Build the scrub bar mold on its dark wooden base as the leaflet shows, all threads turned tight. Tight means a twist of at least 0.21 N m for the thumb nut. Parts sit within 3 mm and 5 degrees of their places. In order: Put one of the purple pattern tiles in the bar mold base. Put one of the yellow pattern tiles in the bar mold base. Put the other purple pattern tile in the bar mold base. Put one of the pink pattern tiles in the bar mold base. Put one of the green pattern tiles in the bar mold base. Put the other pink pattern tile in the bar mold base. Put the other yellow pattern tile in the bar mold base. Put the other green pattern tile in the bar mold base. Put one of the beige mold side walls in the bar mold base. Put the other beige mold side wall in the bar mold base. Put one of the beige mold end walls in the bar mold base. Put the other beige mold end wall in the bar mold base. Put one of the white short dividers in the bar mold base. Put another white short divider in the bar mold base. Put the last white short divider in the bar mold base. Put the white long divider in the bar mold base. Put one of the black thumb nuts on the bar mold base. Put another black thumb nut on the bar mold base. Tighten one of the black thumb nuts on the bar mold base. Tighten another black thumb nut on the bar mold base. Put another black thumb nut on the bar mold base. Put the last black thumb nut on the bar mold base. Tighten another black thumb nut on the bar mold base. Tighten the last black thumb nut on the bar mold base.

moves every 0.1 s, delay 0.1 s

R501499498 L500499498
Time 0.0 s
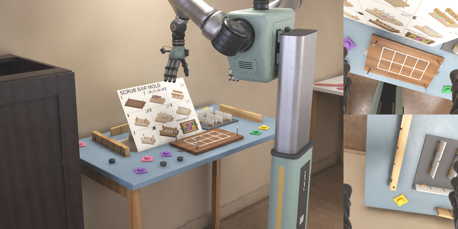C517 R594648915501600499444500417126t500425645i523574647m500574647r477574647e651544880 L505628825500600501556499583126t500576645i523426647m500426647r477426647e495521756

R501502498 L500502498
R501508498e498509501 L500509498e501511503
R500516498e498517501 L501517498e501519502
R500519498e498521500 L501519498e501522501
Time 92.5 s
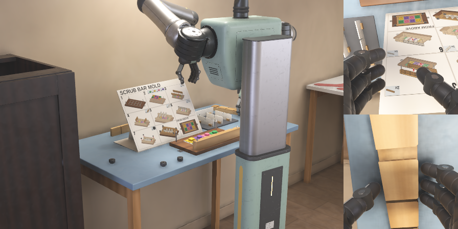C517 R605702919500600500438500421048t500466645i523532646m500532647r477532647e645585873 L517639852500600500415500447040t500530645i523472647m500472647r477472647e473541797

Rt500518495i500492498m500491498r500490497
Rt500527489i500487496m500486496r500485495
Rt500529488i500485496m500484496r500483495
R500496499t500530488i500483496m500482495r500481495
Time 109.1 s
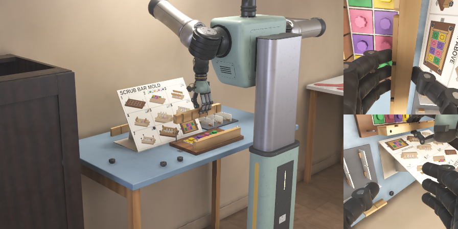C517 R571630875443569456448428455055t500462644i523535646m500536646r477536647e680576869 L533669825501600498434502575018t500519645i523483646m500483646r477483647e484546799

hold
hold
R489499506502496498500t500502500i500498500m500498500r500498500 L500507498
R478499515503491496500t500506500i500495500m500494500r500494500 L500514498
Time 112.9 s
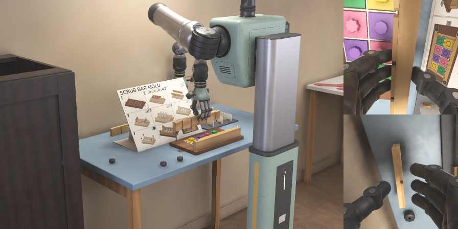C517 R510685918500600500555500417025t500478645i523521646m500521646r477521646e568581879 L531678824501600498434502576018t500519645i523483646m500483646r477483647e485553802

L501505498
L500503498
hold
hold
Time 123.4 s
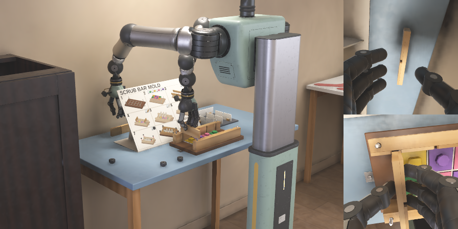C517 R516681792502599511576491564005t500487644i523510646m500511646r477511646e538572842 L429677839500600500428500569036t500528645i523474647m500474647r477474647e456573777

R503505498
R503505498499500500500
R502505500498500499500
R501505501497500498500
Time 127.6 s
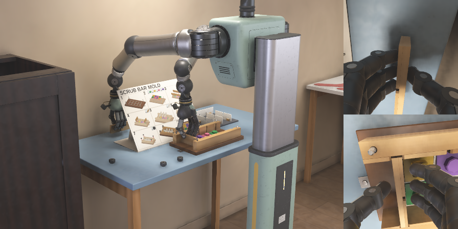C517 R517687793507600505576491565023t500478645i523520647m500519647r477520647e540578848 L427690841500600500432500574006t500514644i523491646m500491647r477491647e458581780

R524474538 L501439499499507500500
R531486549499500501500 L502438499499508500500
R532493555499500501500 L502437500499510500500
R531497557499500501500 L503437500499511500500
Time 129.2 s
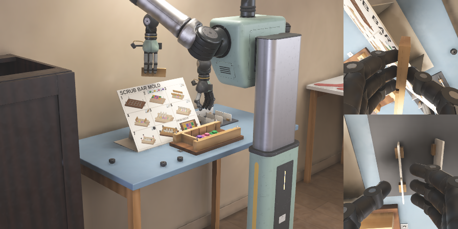C517 R541682876501600500576500565023t500478645i523520647m500520647r477520647e599568893 L474622837496600497495502600005t500514644i523491646m500491647r477491647e466529768

L563500495500515500500
R500499499500500501500 L562499495500515500500
R500499499 L562499495499516500500e523492522
L562500496499515500500
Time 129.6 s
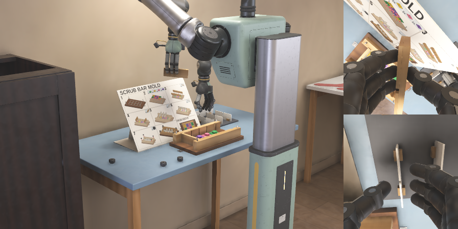C517 R541683877500600500576500565023t500478645i523520647m500520647r477520647e600569893 L505622835494600498521503598005t500514644i523491646m500491647r477491647e475525777

L562500496500514500500t500472484m500518491r500518491
L561501495500514500500
L560504495500514501500
L559511495500514501500
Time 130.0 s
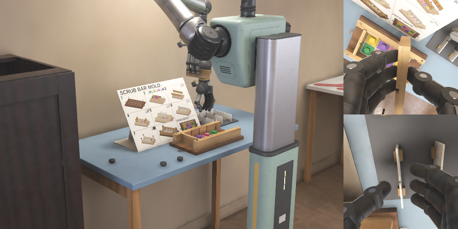C517 R541684877500600500576500565023t500478645i523520647m500520647r477520647e600569893 L532623833492600499542504591005t500514644i523491646m500491647r477491647e489524788

L555523495500513500500
L548534496500513500500
L535546497500512500500
L522554497500511500500
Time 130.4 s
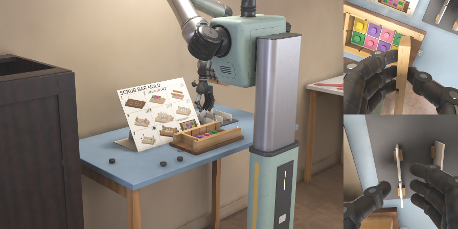C517 R541683877500600500576500565023t500478645i523520647m500520647r477520647e600569893 L555635832491600500559506581005t500514644i523491646m500491647r477491647e505531801

L511558497500510500500
L504560498500510499500
L501559498501509499500e501549519
L500555498501507500500e492562517
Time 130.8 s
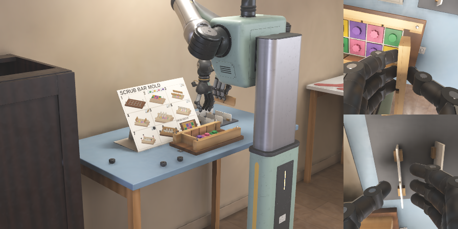C517 R541683877500600500576500565023t500478645i523520647m500520647r477520647e599569893 L559661832490600501570506571005t500514644i523491646m500491647r477491647e510549811

L500542498501505500500e491557511
L500529499501503500500e493540505
L499514498e495519501
L500503498e498506500
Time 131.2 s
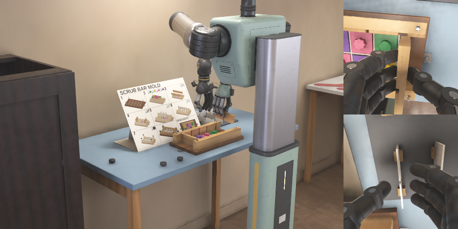C517 R541684877500600500576500565023t500478645i523520647m500520647r477520647e600569893 L559678832490600502575506566005t500514644i523491646m500491647r477491647e507567814

hold
L500499499
hold
hold
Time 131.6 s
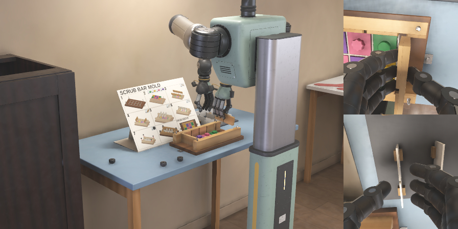C517 R541683877500600500576500565023t500478645i523520647m500520647r477520647e600569893 L559678831490599502575506566005t500514644i523491646m500491647r477491647e507567814

R499499498 L499499498
R498499498 L498500497
hold
hold
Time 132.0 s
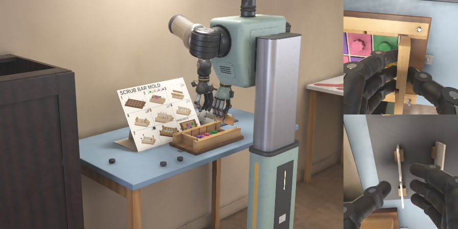C517 R541684877500600500576500565023t500478645i523520647m500520647r477520647e599569893 L558678831490599502575506566005t500514644i523491646m500491647r477491647e507567814

L500499499
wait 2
L498502497499500500500
L497505497498499500500
L499505498e497509500
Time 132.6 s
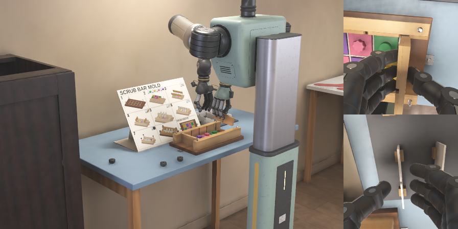C517 R541684877500600500576500565023t500478645i523520647m500520647r477520647e599569893 L558679831490600501575506566005t500514644i523491646m500491647r477491647e506567814

L500504498e498510500
L500504498e495511500
L500504498e497513499
L501505497
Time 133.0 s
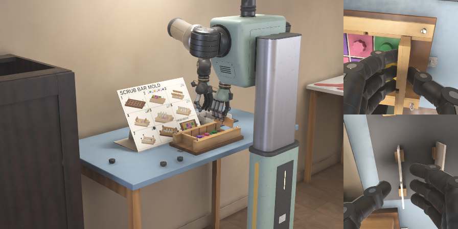C517 R541683877500600500576500565023t500478645i523520647m500520647r477520647e599568893 L558681831490600500574507567005t500514644i523491646m500491647r477491647e505572814

L502505497
R499497499 L501504498499500499500
L500506498498500498500
L499505500497500498500
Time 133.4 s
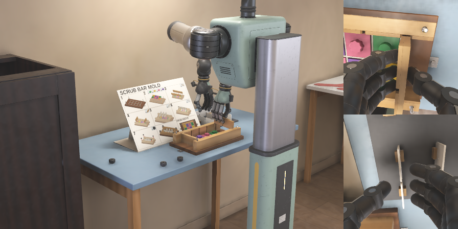C517 R541683877500600500576500565023t500478645i523520647m500520647r477520647e599569893 L558684830491600499574507567005t500514644i523491646m500491647r477491647e505575814

L499504500497500497500
L499502500t500472485
hold
hold
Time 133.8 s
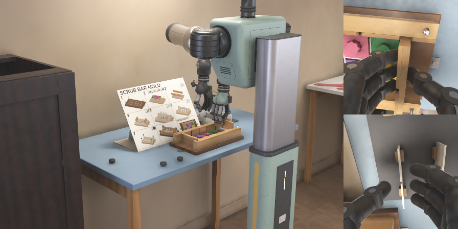C517 R540684877500600500576500565023t500478645i523520647m500520647r477520647e599569893 L558686831494600496574507566005t500514644i523491646m500491647r477491647e503576813

hold
L500499498
R498501500 L500501498
R493506506 L499508499499500499500
R489512510500499500500 L499513500498500498500e496516498
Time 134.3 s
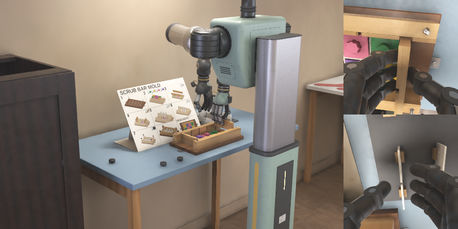C517 R539685878500600500576500565023t500478645i523520647m500520647r477520647e598570892 L558687831494600495575507566005t500514644i523491646m500491647r477491647e503577813

R490519509 L499514500e495521497
R494523505 L500512499e498518498
R497520502e496521499 L500509499
R500513500e499519500 L501504499
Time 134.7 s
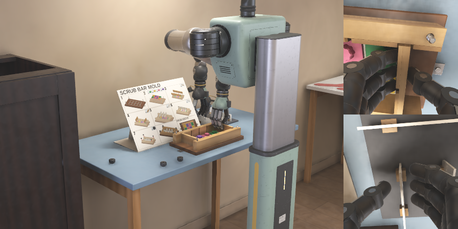C517 R536694881500600500575500566023t500478645i523520647m500520647r477520647e594576892 L557693831496600494575508566005t500514644i523491646m500491647r477491647e502584813

R501507498e501512500 L501501498
hold
R500499498
L499499499
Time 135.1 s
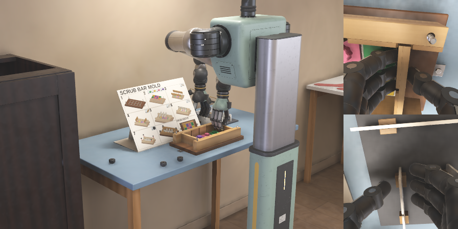C517 R536696881500600500575500566023t500478645i523520647m500520647r477520647e595579892 L558693831495600494575507566005t500514644i523491646m500491647r477491647e503585813

hold
Lt500475487i500515493m500517491r500517491
Lt500488496i500507498m500508497r500508497
R500499499 Lt500501500i500500501m500500501r500500501
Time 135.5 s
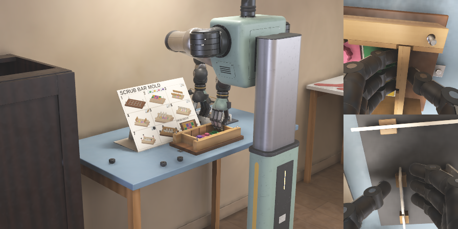C517 R536696881500600500575500566023t500478645i523520647m500520647r477520647e595579892 L557693831495600494575507566006t500514644i523490647m500491647r477491647e503584813

Li500499500m500499500r500499500
hold
Lt500500499i500499499m500499499r500499499
Lt500501499i500498499m500498499r500498499
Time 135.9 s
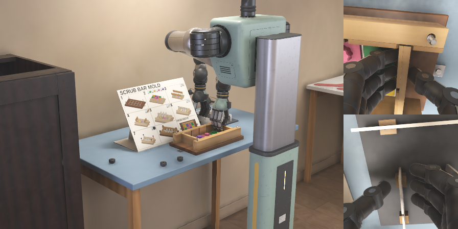C517 R536696881500600500575500566023t500478645i523520647m500520647r477520647e595579892 L557693831495600494575507566010t500517644i523489647m500489647r477489647e503584813

Lt500505499i500493499m500493499r500493499
Lt500511500i500489500m500489500r500489500
Lt500513501i500487500m500487500r500487500
Lt500509501
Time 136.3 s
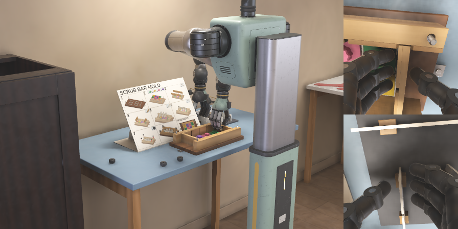C517 R536696881500600500575500566023t500478645i523520647m500520647r477520647e595579892 L557693831495600494575507566028t500525644i523479646m500479647r477479647e503584813

Lt500504501i500495500
L500499499t500500501
R502499497 L500492499t500499500
R504498494 L500481498
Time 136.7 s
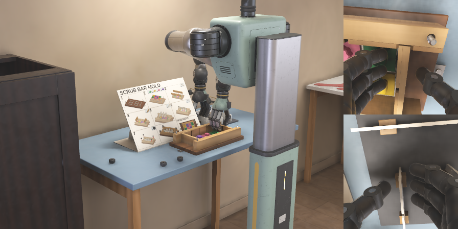C517 R536696881500600500575500566023t500478645i523520647m500520647r477520647e595579892 L557693831495600494575508566037t500529645i523474646m500474646r477474646e503584813

R504498494 L491475493500497500500
L478475485500492500500
L464481477501485500500
Re500501500 L453489471501479500500e452486475
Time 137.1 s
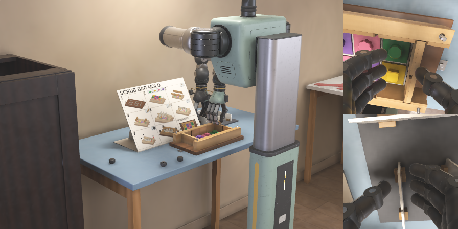C517 R538695880500600500575500566023t500478645i523520647m500520647r477520647e596579892 L551683827496600494569507572036t500528645i523474646m500474646r477474646e496579810

L449496467500474500500
L448498466500471500500e449491462
R501499499 L449499466501469500500e450493456
L449499467501467500500
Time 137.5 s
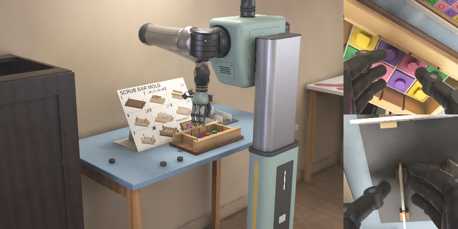C517 R537696880500600500575500566023t500478645i523520647m500520647r477520647e596579892 L529681814499600494535506593036t500528645i523474646m500474646r477474646e474574797

L449499467501465500500
L449500466500464500500e458507436
L449500466500463501500
L449500467501463501500
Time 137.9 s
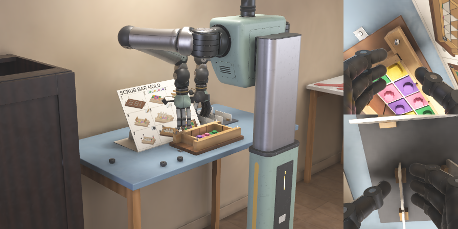C517 R538695880500600500575500566023t500478645i523520647m500520647r477520647e596579892 L507681800502600496482505598036t500528645i523474646m500474646r477474646e453574773

L449499468501462501500
L449499467501462501500
L449499468500463501500e493497432
L448500470500463501500e500496438
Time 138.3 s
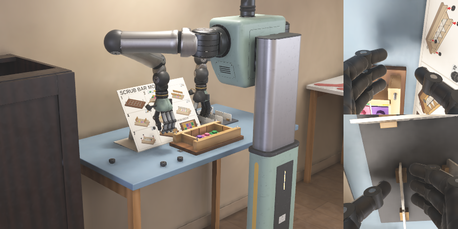C517 R537695880500600500575500566023t500478645i523520647m500520647r477520647e596579892 L484681787503600499432503573036t500528645i523474646m500474646r477474646e442575741

L447500473500464502500
L447499476500467502500
L445498481500469501500
L442500486500470501500
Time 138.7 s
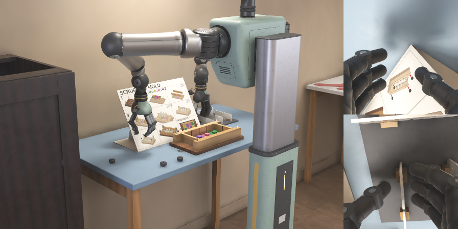C517 R537695880500600500575500566023t500478645i523520647m500520647r477520647e596579892 L460681776502600500404502529036t500528645i523474646m500474646r477474646e443574715

L444503493499474501500
L446508497499478501500e498500506
L459513500500483502500
L477517500500489502500
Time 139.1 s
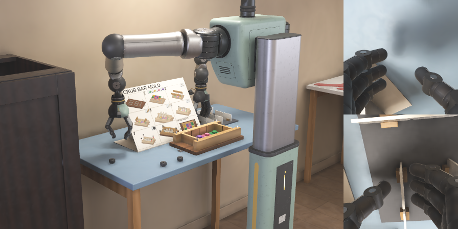C517 R537695880500600500575500566023t500478645i523520647m500520647r477520647e596579892 L434685773501600500401501489036t500528645i523474646m500474646r477474646e444575710

L493513500500495501500
hold
L502499500
hold
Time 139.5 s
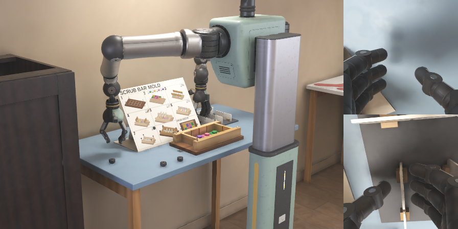C517 R537695879500600500575500566023t500478645i523520647m500520647r477520647e596579892 L431689773500600500401500485036t500528645i523474646m500474646r477474646e444577712

hold
hold
hold
R503500501 L503499500
hold
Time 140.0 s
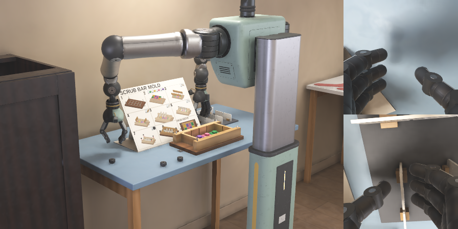C517 R537695880500600500575500566023t500478645i523520647m500520647r477520647e596579892 L431689773500600500401500485036t500528645i523474646m500474646r477474646e444577712

hold
L502499500
hold
Rt500501500i500498500m500498500r500498500
Rt500505500i500495500m500495500r500495500
Ri500495500r500495500
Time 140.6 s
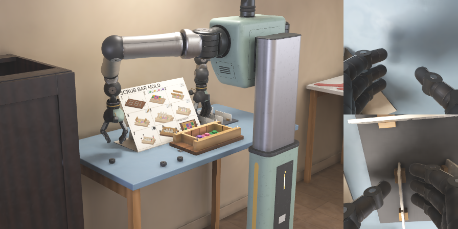C517 R538696880500600500575500566023t500478645i523520647m500519647r477520647e597579892 L432689773500600500401500485036t500528645i523474646m500474646r477474646e444577712

Rt500505500i500495500m500495500r500495500
Rt500505500i500494500m500495500r500495500
Rt500505500i500495500m500495500r500495500
Rt500505500i500494500m500495500r500495500
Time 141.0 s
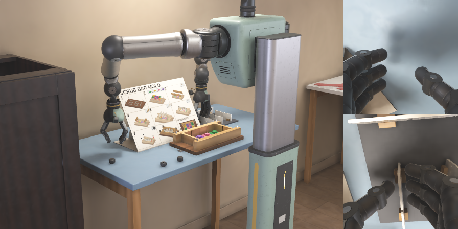C517 R538696880500600500575500566010t500484645i523513647m500513647r477513647e597579892 L432689773500600500401500485036t500528645i523474646m500474646r477474646e444577712

Rt500505500i500494500m500495500r500494500
Rt500505500i500494500m500495500r500494500
Rt500505500m500495500r500495500
Rt500505498i500496499m500497499r500497499
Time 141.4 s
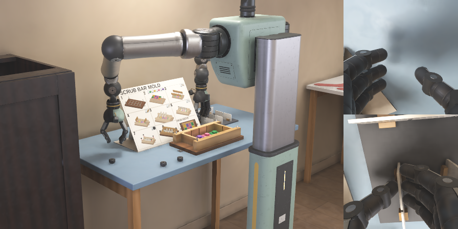C517 R538696880500600500575500566001t500489645i523507647m500508647r477508647e597579892 L432689773500600500401500485036t500528645i523474646m500474646r477474646e444577712

Rt500516491i500491495m500492496r500491495
Rt500526483i500485492m500486492r500486492
Rt500529481i500483491m500485492r500484492
R501497499i500482491m500484492r500484492
